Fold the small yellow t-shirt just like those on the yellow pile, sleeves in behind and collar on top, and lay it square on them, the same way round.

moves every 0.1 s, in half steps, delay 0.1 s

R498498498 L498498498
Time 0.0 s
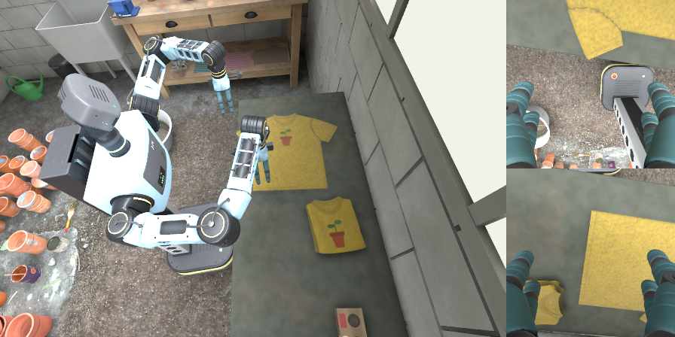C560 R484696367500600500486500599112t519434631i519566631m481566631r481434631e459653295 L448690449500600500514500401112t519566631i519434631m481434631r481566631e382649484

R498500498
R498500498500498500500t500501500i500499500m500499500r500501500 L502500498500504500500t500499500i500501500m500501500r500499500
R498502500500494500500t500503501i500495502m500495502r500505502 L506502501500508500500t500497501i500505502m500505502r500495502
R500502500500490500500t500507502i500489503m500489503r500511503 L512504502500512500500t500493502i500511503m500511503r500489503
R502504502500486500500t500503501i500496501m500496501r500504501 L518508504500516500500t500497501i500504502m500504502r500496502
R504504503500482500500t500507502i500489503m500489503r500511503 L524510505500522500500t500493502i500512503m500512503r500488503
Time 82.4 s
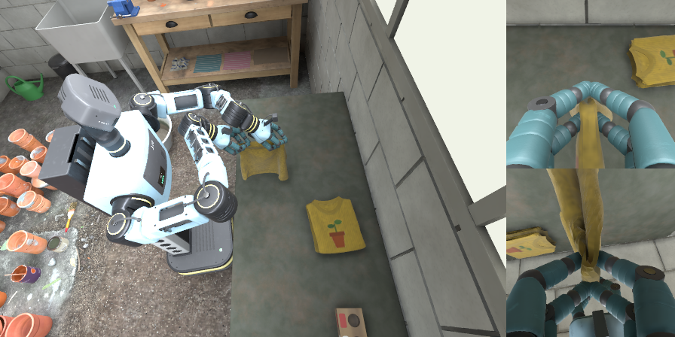C560 R470689386572569509501486599003t518490630i519509630m481504628r481495628e458646310 L505689387567574499498500400000t518504631i519495632m481490630r481508630e434682446

R515500496502498500500 L514500498
R523500495504498501500 L520500499502498500500
R527500494506498501500 L527500498502498498500
R533500492508498501500 L533498496504496499500
R540500491510496499500t501526484r500533474 L539500497
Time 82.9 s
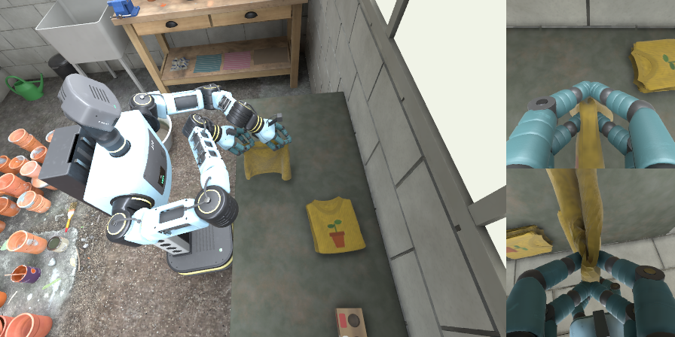C560 R475689386572569512500483598003t518490630i519509630m481504628r481495628e458647306 L510689387567574501500501400000t518504631i519495632m481490630r481507630e436681444

R548500490510496499500 L547500498504496501500
R554502489510494499500 L553500499504494501500
R558500490512494500500 L555500497504494499500
R558502490512494500500 L555500497504494499500
R558500490512494500500 L555498497504496499500
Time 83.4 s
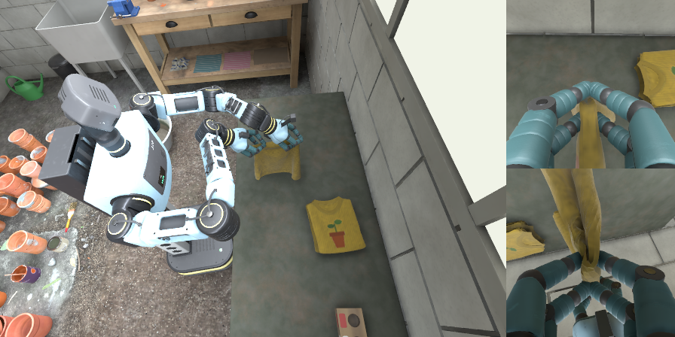C560 R487690384571568520496475597002t518490630i519509630m481504628r481495628e459651297 L521690387566575506504504400000t518504631i519495632m481490630r481507630e439678437

R556500489512494500500 L557498498504496499500e515474462
R558500490512494500500 L557500498504494499500
R558502490512494502500 L557500500504494499500
R558502490512496502500 L557500500504494499500
R556500489512496500500e497512475 L557500498
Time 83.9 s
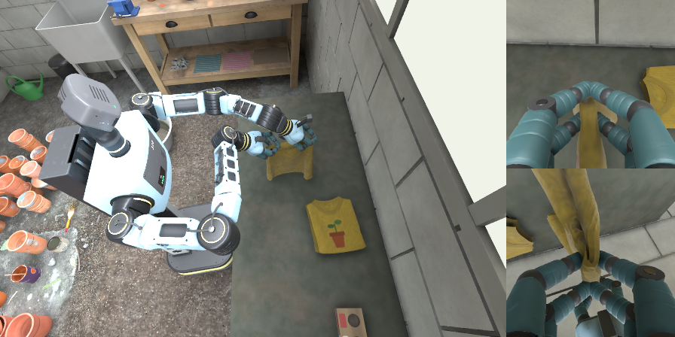C560 R500690382569566529493467594002t518490630i519509630m481504628r481495628e459654290 L534690386566575511508508401000t518504631i519495632m481490630r481507629e442672427

R552500491512496500500e497510477 L553498499502496498500
R547500492510494499500 L547498498502496498500
R539500493510496499500 L538498499502496498500
R533500494508496499500 L533498498502496498500
R527498496 L526498500
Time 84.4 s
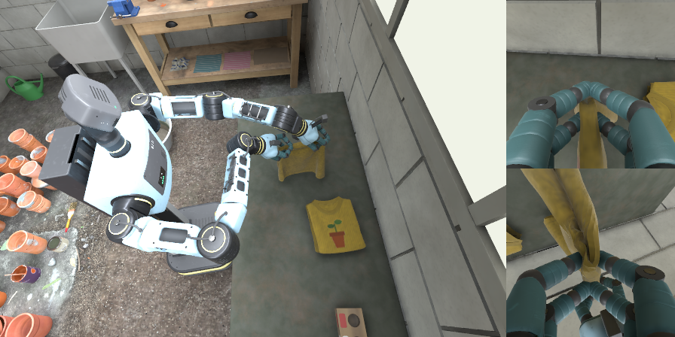C560 R511691381568564536490460591002t518490629i519509630m481504628r481495628e459656286 L545690386565575514511509401000t518504631i519495632m481490630r481507629e444666416

R521500497504498501500i500463471 L520498501502498498500
R514500498504498501500 L512498500
R508500499 L506498501
hold
hold
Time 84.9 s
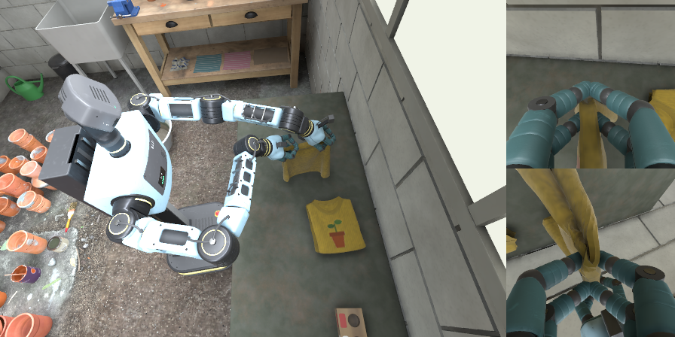C560 R515691380568563538489458590002t518490629i519509630m481504628r481495628e458657285 L548690386565574515512510401000t518504631i519495632m481490630r481507629e443662409

hold
hold
hold
R496498501
L492498503
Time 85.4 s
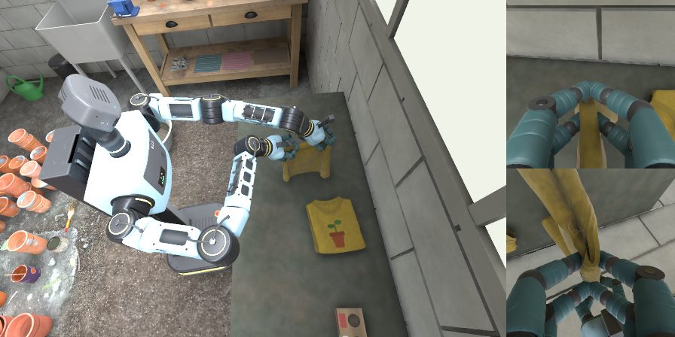C560 R515691380568563538489458590002t518490629i519509630m481504628r481495628e458657285 L549690386565574516512510401000t518504631i519495632m481490630r481507629e443662409

hold
hold
R498498502
L496500501
hold
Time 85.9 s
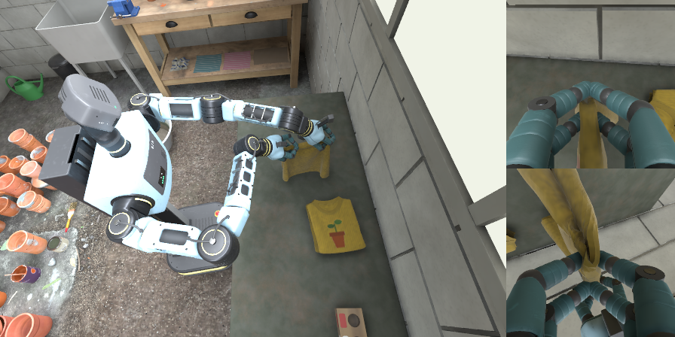C560 R514691380568563538489458590002t518490629i519509630m481504628r481495628e458657285 L548690386565574516512510401000t518504631i519495632m481490630r481507629e443663410

hold
hold
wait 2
R496498503 L493498505
R494498511 L492498513500498500500 B500498497
R493498523500498500500 L490498527500496500500 B500496494
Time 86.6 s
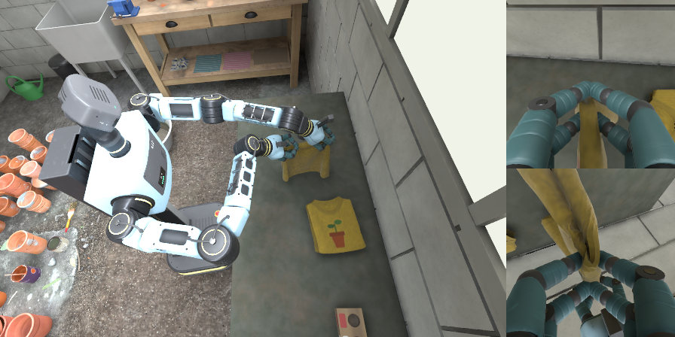C560 R514691380568563538489458590002t518490629i519509630m481504628r481495628e458657285 L548690386565574515512510401000t518504631i519495632m481490630r481507629e444663410

R491498535500496500500 L488498541500494500500 B501494491
R488498545500494500500 L485498554500494500500 B501492488
R484498558502492500500 L483500568500492500500 B501490485
R483498568502490500500 L479500580500492500500e496518576 B501488482
R479498578502490498500 L476498588502490500500 B502487480
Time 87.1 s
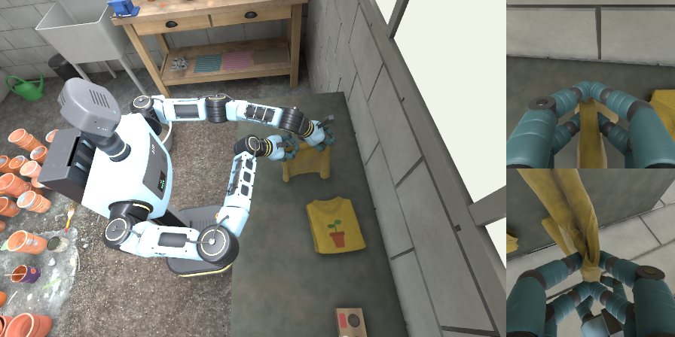C560 R515690380568563538490457590002t518490629i519509630m481504628r481495628e458658285 L548690385566574515512510401000t518504631i519495632m481490630r481507629e448668414

R477498584500490498500 L475498598500490500500 B502486479
R476500590500488500500e504494577 L474500603500488500500 B501485478
R475498594500488500500 L473500607500488500500 B501484477
R475498594500488500500 L473498607502488500500 B501484477
R476496590500488498500 L474498605502488502500 B502485477
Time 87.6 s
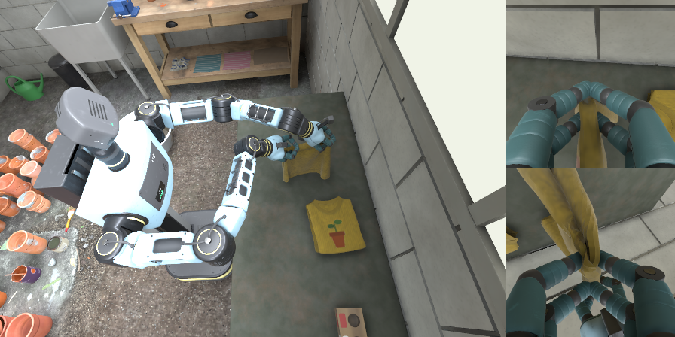C560 R515690379568563538489458590002t518490629i519509630m481504628r481495628e455657285 L548690385566574515512510401000t518504631i519495632m481490630r481507629e452673418

R478498588502488498500 L476498602500488502500e477506569 B501486478
R479498584502490498500 L477500596500490500500 B501487479
R479498578502490500500 L478498590500490500500 B501488481
R479498568500492500500 L479496578500492500500 B502489484
R484498556500492500500 L483498566500492500500 B501490486
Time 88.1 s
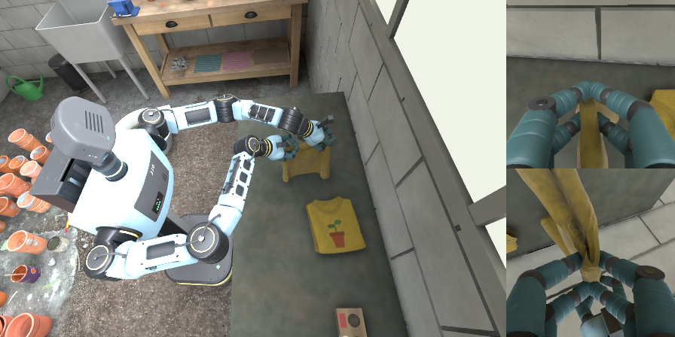C560 R514690380568563538489458590002t518490629i519509630m481504628r481495628e450658287 L548690386566574515512510401000t518504631i519495632m481490630r481507629e453674420

R488498545 L487498553500494500500 B501492489
R490498531502496498500 L489498539 B500495492
R491498521 L491498523502496500500 B500497496
hold
R496498503500498500500
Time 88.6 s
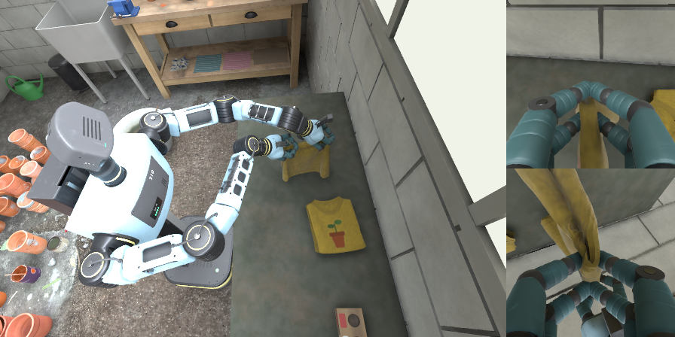C560 R514690381568563538489457590002t518490629i519509630m481504628r481495628e448658289 L548690387566574516513511401000t518504631i519495632m481490630r481507629e453675420

L498498498500500500500
R499498496
hold
hold
hold
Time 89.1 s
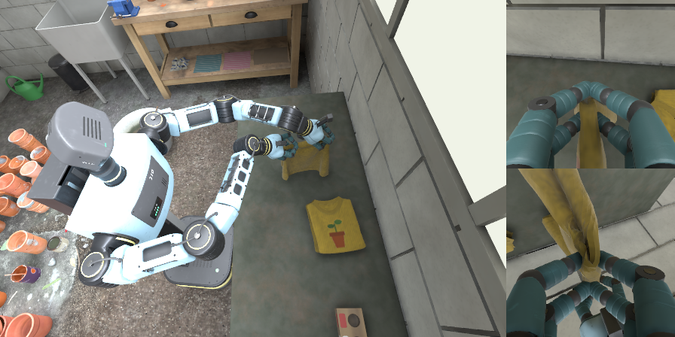C560 R514690381567563539488458590002t518490629i519509630m481504628r481495628e448658289 L548690387566574516513510401000t518504631i519495632m481490630r481507629e453675420

hold
hold
hold
hold
hold
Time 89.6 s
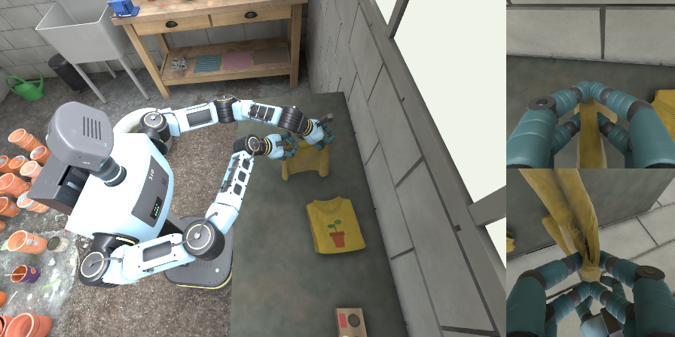C560 R514690381567563539488458590002t518490629i519509630m481504628r481495628e448658289 L548690387566574516513510401000t518504631i519495632m481490630r481507629e453675420

hold
B506495500
B517487500
B526481500
B525481500
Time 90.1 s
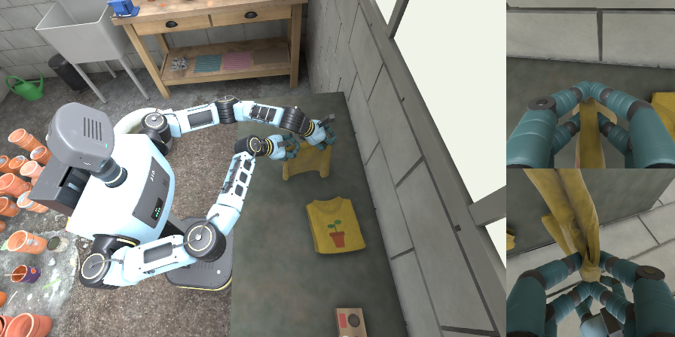C560 R519690377568563539488458590002t518490629i519509630m481504628r481495628e454658284 L552690383566574516513510401000t518504631i519495632m481490630r481507629e458675415

B516487500
hold
hold
hold
hold
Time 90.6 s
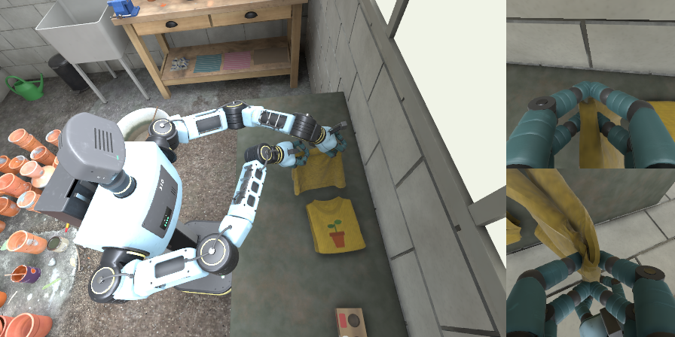C560 R522690374568563539488458590002t518490629i519509630m481504628r481495628e457658280 L556690380566573516513510401000t518504631i519495632m481490630r481507629e462675412

hold
hold
hold
hold
hold
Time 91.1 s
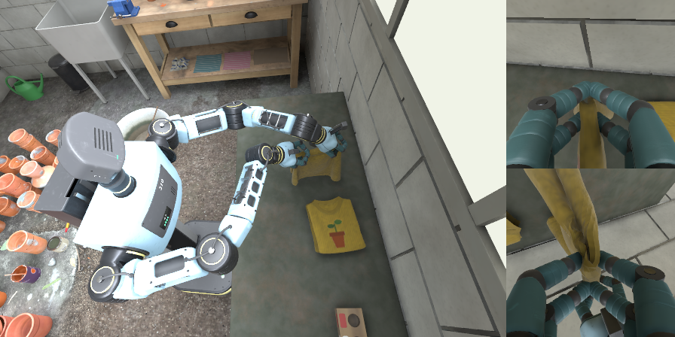C560 R523690373567563539488458590002t518490629i519509630m481504628r481495628e457658280 L557690379566574516513510401000t518504631i519495632m481490630r481507629e462675412

hold
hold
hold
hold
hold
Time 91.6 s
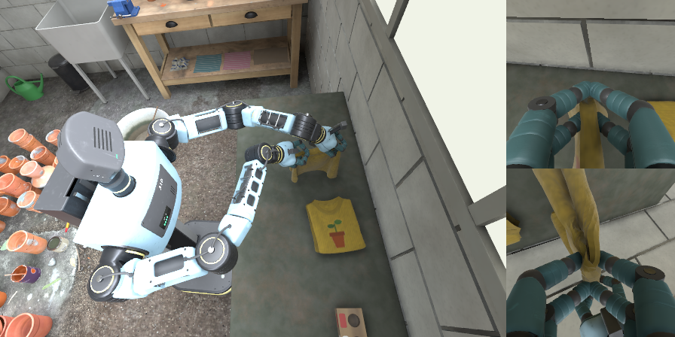C560 R523690373567563539488458590002t518490629i519509630m481504628r481495628e457658280 L557690379565574516513510401000t518504631i519495632m481490630r481507629e462675412

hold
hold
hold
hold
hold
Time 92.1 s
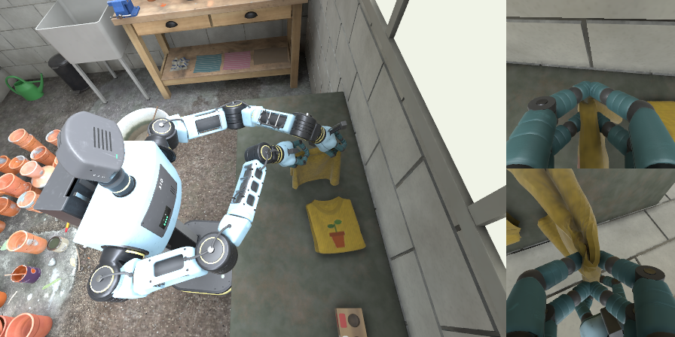C560 R523690373567563539488458590002t518490629i519509630m481504628r481495628e457658280 L557690379565574516513510401000t518504631i519495632m481490630r481507629e462675412

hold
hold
R498500498 L498500498
R500502498 L500502498502500500500
R504506499 L504506497504500501500
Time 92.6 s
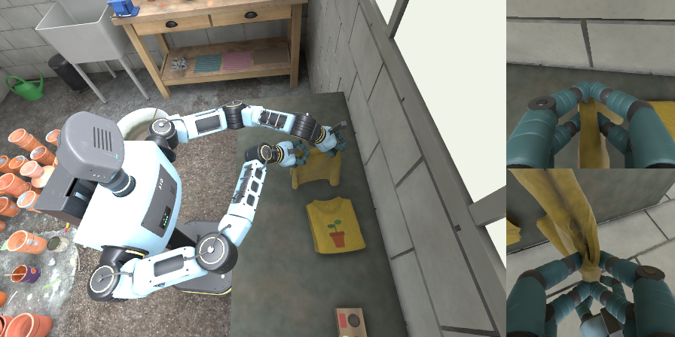C560 R524691373567563539488458590002t518490629i519509630m481504628r481495628e457658280 L557691379565574516513511401000t518504631i519495632m481490630r481507629e462675412

R508512497502500500500 L509510495508500501500
R513516496 L513516494510500501500
R515520496504500501500 L517520494512500502500
R517522496 L519522494512500500500
R517524496504502501500 L519522494512500500500m500538471
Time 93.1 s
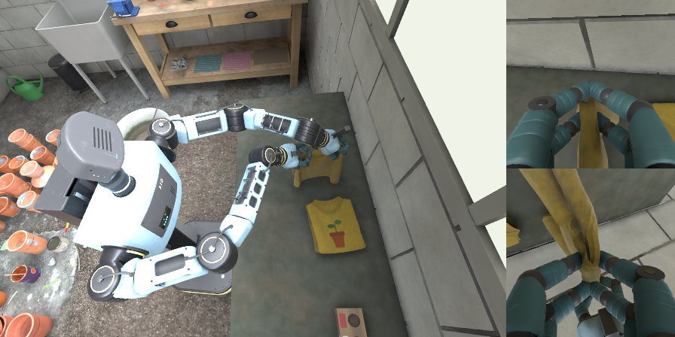C560 R527695373567563540488456589002t518490629i519509630m481504628r481495628e457661281 L560694378565573521512518402000t518504631i519495632m481490630r481507629e464675408

R514520498 L517520494512500500500
R510516497 L513516494510500501500
R506512497502500500500 L509510495
R504508497 L504506497504500501500
hold
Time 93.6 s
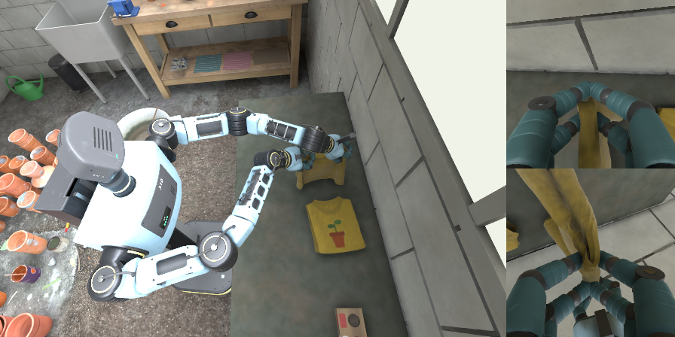C560 R530698372567562540489455589002t518490629i519509630m481504628r481495628e457663282 L564698378564572526512524404000t518504631i519495632m481490630r481507629e465675403

hold
hold
hold
hold
R497498496 L497498496
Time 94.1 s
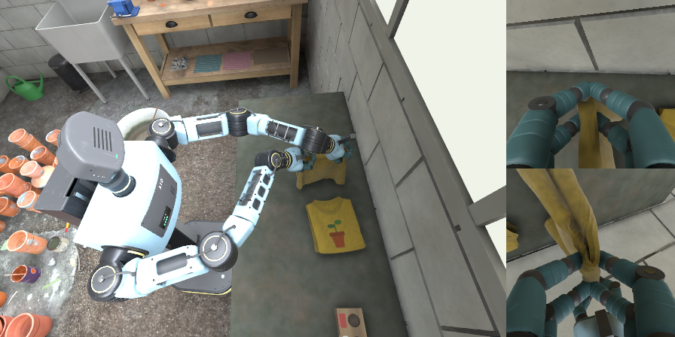C560 R530699373567562540489455589002t518490629i519509630m481504628r481495628e457663282 L564698378564572526512524404000t518504631i519495632m481490630r481507629e465675403

L499496494
R497496496
R497496496 L499496496
L496498497
hold
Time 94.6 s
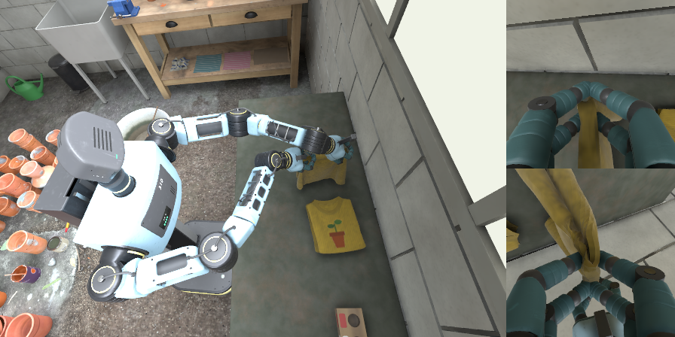C560 R530698372567562540489455589002t518490629i519509630m481504628r481495628e457663282 L564698377564572526512524404000t518504631i519495632m481490630r481507630e466675403

hold
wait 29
B500499500
B502492500
B505479500
R497498492 B509464500
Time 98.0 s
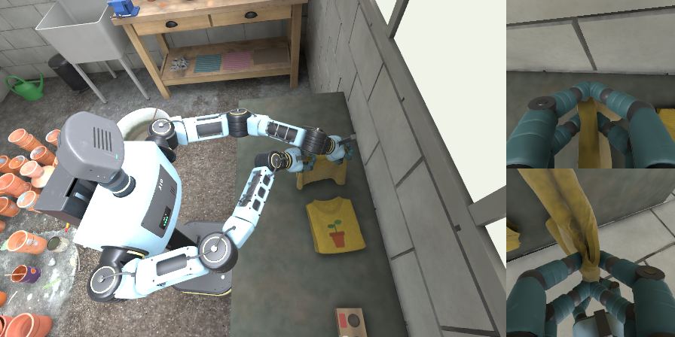C560 R530699370567563540489455589002t518490629i519509630m481504628r481495628e458663278 L564698375564572526512524404000t518504631i519495632m481490630r481507630e466675399

B512452500
B514445500
B515442500
B514445500
B512453501
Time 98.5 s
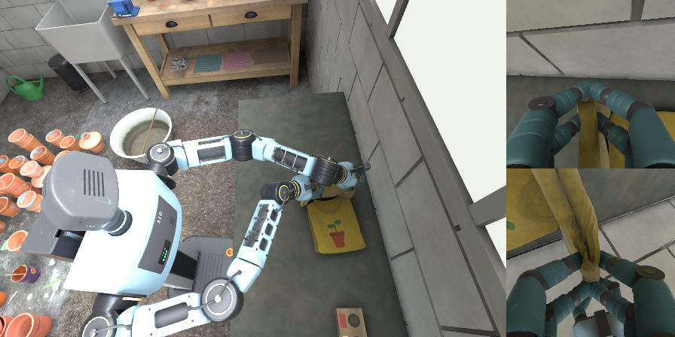C560 R535698339567562540489455588002t518490629i519509630m481504628r481495628e462663250 L569698344564572527512525404000t518504631i519495632m481490630r481507630e471675371

B509465501
B506478500
hold
hold
hold
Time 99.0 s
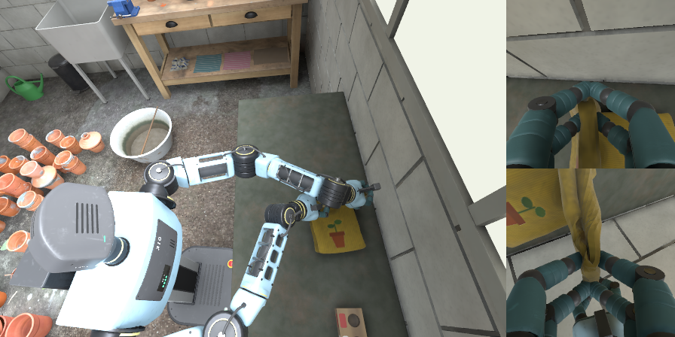C560 R537698329567562540489455588002t518490629i519509630m481504628r481495628e464663239 L571698334564572527513524404000t518504631i519495632m481490630r481507630e472675360

hold
hold
hold
hold
hold
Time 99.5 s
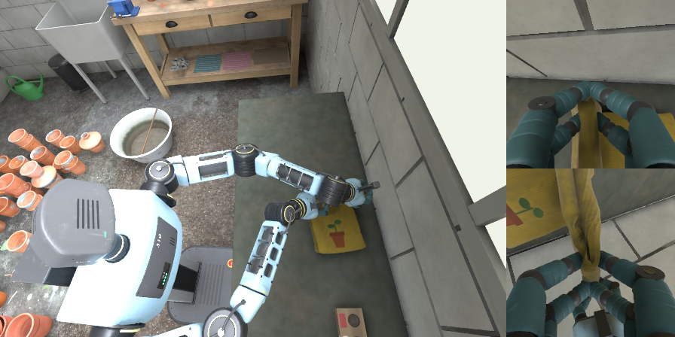C560 R537698329567562540489455588002t518490629i519509630m481504628r481495628e464663239 L571698334564572527512524404000t518504631i519495632m481490630r481507630e472675360

hold
hold
hold
hold
hold
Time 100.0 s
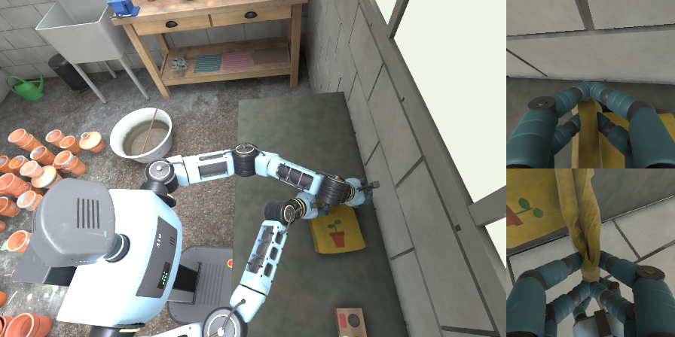C560 R537698330567562540489455589002t518490629i519509630m481504628r481495628e464663239 L571698335564572526513524404000t518504631i519495632m481490630r481507630e472675360

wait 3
R497500496 L496500497
R497500494 L497500496
R497504490 L497504492
R498506488 L498506486
R496510481 L496510481
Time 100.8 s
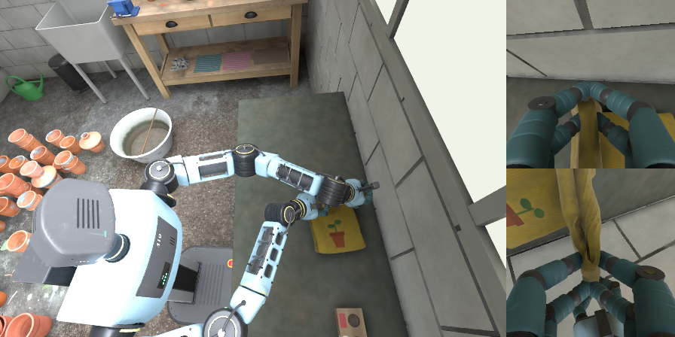C560 R537699329567562540489455589002t518490629i519509630m481504628r481495628e464664238 L571699334564572526513524404000t518504631i519495632m481490630r481507630e472676360

R497514477 L497512477
R498518471 L498518473
R498522469 L498522469
R499526466 L497526465
R499528464 L497528463
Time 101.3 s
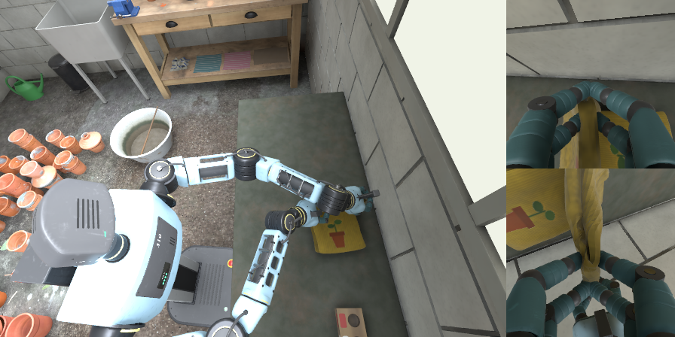C560 R537704323567562540489455589002t518490629i519509630m481504628r481495628e465666233 L571703328564572527513524404000t518504631i519495632m481490630r481507630e473677356

R499530464 L499530464
R501532464 L501530466
R501534464 L501532466
R501534466 L501534466
R501534466 L500534468498500500500
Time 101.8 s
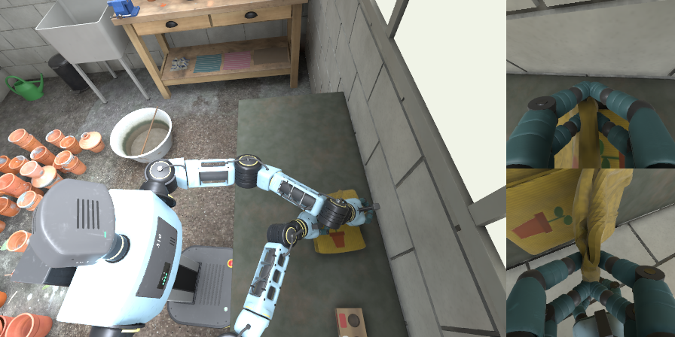C560 R538711316567562540489455589002t518490629i519509630m481504628r481495628e466670226 L572711321564572527513524404000t518504631i519495632m481490630r481507630e474680350

R500536468 L500536468
R502536468 L500536470
R502538470e497514479 L500536470498502500500
R502538470e498514484 L500536472
R500538472e495516479 L500536472
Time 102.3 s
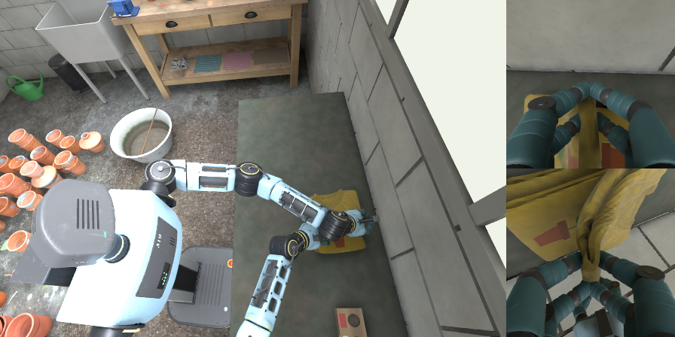C560 R539719309567562540489455588002t518490629i519509630m481504628r481495628e465673221 L572719315564573525512523403000t518504631i519495632m481490630r481507630e474682344

R500536474e494518481 L500536474498500500500
R499534476e496520487 L499534476
R501530478e496512487 L499530480
R498526482 L498524484498500498500
R498522486 L498520488
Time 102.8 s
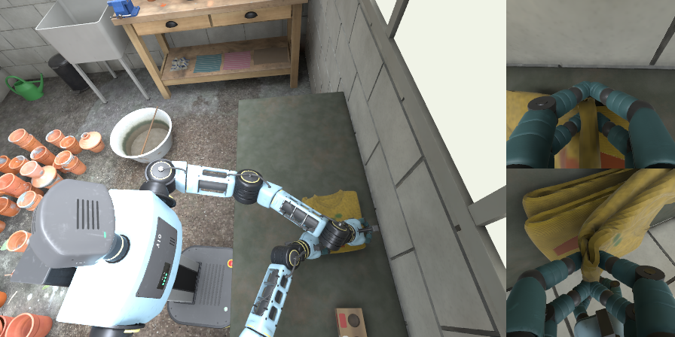C560 R539727304567562540489455588002t518490629i519509630m481504628r481495628e465677217 L573726310564573525512522403000t518504631i519495632m481490630r481507630e473684338

R497516490 L497516492
R499512492 L497510494498500500500
L497506496
hold
hold
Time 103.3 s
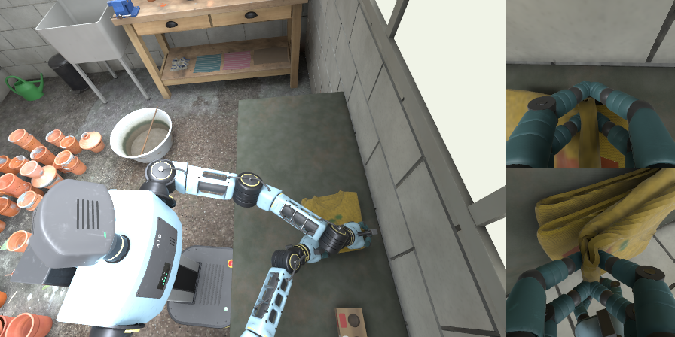C560 R539729303567562540489455588002t518490629i519509630m481504628r481495628e464678216 L573729308564573524512521403000t518504631i519495632m481490630r481507630e473684337

hold
hold
hold
R498500500
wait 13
R498500498502500498500 L496500499
R499504496 L497502496502500500500
R499506492 L497506494
R497508490502500500500 L499508490504500501500
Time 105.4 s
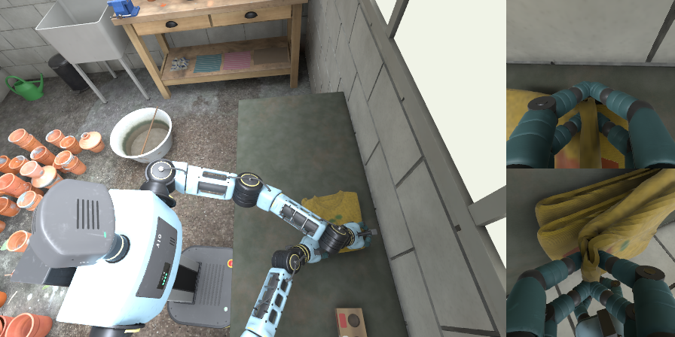C560 R539730303568562541489454588002t518490629i519509630m481504628r481495628e464679216 L573730308564573524512521403000t518504631i519495632m481490630r481507630e473684335

R498510488504500501500 L498510488504500501500
R498512488 L498512486504500501500
R500514486504500501500 L498512486504500499500
R500512488 L498510488504500499500
R499510490 L497506490504500501500
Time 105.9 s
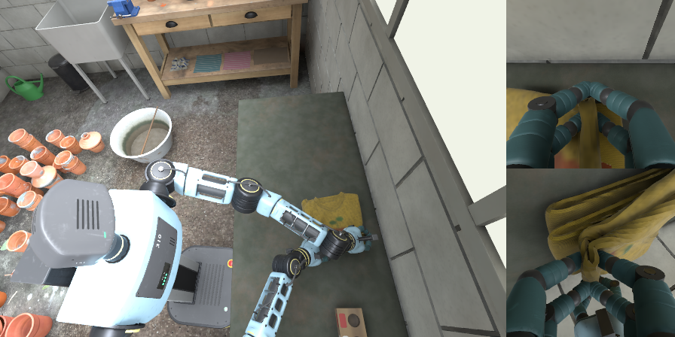C560 R540733300567561542489452587002t518490629i519509630m481504628r481495628e463680214 L574732305564572526512524404000t518504631i519495632m481490630r481507630e472683329

R499506494502500500500 L497504494
R499504494 L497502496502500500500
hold
hold
hold
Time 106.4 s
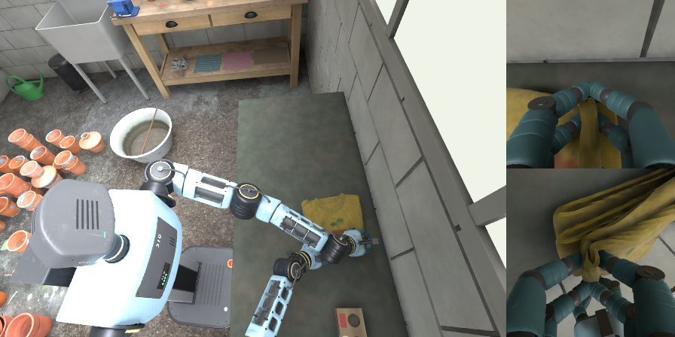C560 R540734299567561543489451587003t518490629i519509630m481504628r481495628e463681213 L574733304564572528512526404000t518504631i519495632m481490630r481507630e472682325

R498500500
hold
Rt501524486i500465475m500470477r500530477 Lt500472481i500543463m500537472r500464472
R498498498t501520489i500470480m500474482r500526482 L496498499t500479487i500534474m500530481r500471481
R499498496t501519490i500472482m500477484r500524484 L496496497t500495496i500512491m500513495r500489495
R499496494t501514494i500478488m500483490r500518490 L497494496t500507500i500495498m500499501r500503501
R499496494t501503499i500493497m500498499r500503499 L495494493t500508500i500492499m500497501r500505501
R499494494t500496501i500504501m500509502r500493502 L495494493t500508501i500491500m500495501r500507501
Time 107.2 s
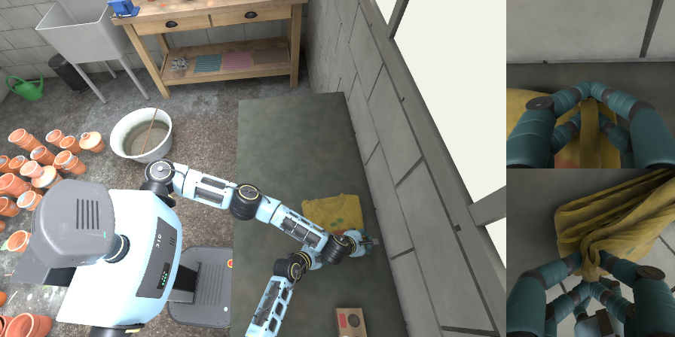C560 R540734298567561543489451587003t518490630i519509630m481504629r481494629e463681212 L574733304564572528512526404000t518508630i519494631m481489631r481510631e472682324

R499494494t500493501i500508501m500512502r500489502 L495494495t500507501i500492501m500494501r500508501
R497494494t500493501i500508501m500510502 L497494496i500494500m500494500r500507500
R497494494t500493501i500509501m500509501r500491501 L496492497t500505500i500494500m500494500
Rt500497500i500504500 L496492497m500497500
R499496496t500497500i500504500m500505500r500495500 L494494497t500505500i500495500m500497500r500503500
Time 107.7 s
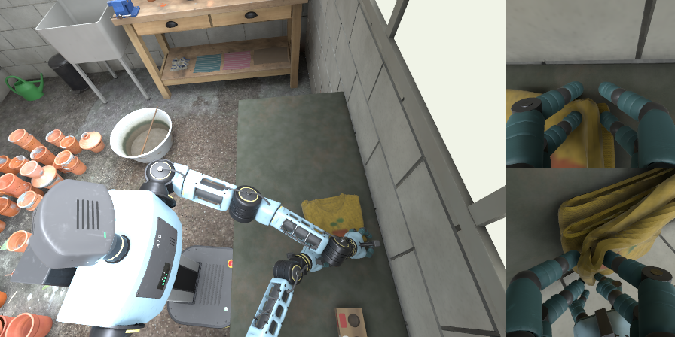C560 R540733297567561543489451587021t518481631i519518631m481517631r481483631e463680211 L574732302564572528512526404018t518517631i519483631m481481631r481519631e471680322

R499496496 L495494495r500502500
R499494494t500496500i500504500m500504500r500496500 L495494495t500504500i500495500m500496500r500504500
R499494494t500497500i500503500r500497500 L495494495t500503500
R499494494m500503500r500497500 L495494495
R497496496t500499500 L494494497
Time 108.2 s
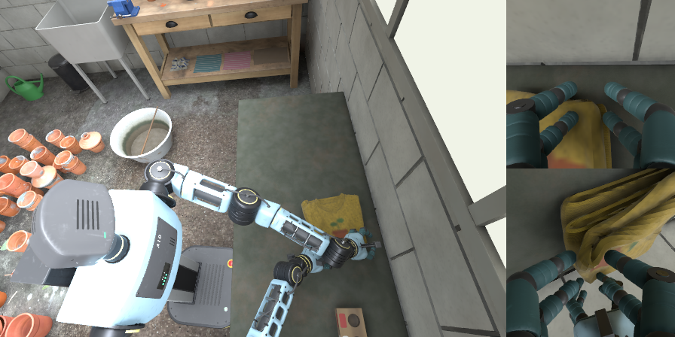C560 R540732296567561543489451587029t518477631i519523631m481522631r481478631e463680210 L574732301564572528512526404029t518523631i519477631m481478631r481523631e471679319

R497494496t500498500i500502500m500503500r500497500 L492492499498500500500t500502500i500498500m500498500r500502500
R495492493498500500500r500498500 L490490497496500499500
R495488491t500497500i500504500m500504500r500497500 L488488496494500499500t500504500i500497500m500496500r500503500
R493486491496500499500i500503500 L489484494492500499500i500497500r500503500
R491482491496500499500t500496500i500504500m500504500r500496500 L489480494492500499500t500504500i500496500m500496500r500504500
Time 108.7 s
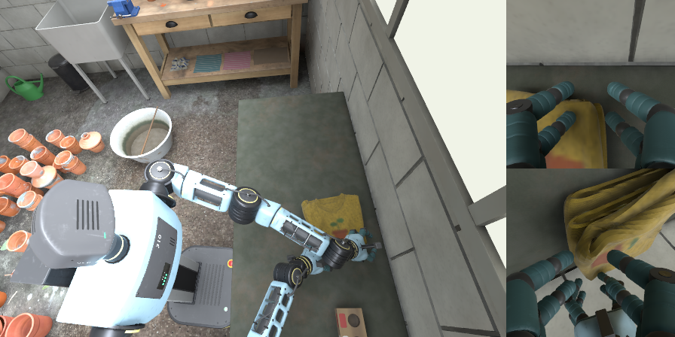C560 R540730295567561542489452587035t518475631i519526631m481526631r481475631e463679208 L574730300564572526512524404035t518526631i519475631m481475632r481525631e472680323

R491478493496500499500 L488478496490500499500
R491474495496500499500 L490474497490500499500
R492472499 L490472501490500499500
R492470501496500499500 L490470503492500499500
R492468503 L489466505492500499500e506494529
